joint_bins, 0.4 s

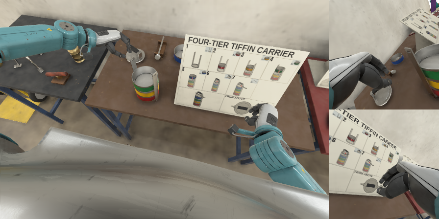R joints -6 40 -34 135 -29 -77 83, 386 -241 132, 41 4 -91, 82 -45 35, 13, tips 15 33 124, 21 61 125, 5 60 125. L joints 70 60 -92 78 -29 23 111, 557 298 152, 18 -35 -92, -77 53 -36, 18, tips 15 -30 124, 21 -63 126, 4 -63 125. Torso joints 384. Base. Camera 103 14 619, 43 10 -90, 23 -97 0

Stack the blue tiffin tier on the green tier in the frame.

127 129 128 128 128 128 129 34 128 128 128 128 128 128 128 128 128 128 129 127 130 128 127 129 48 128 128 128 128 128 128 128 128 128 128 171 166 83
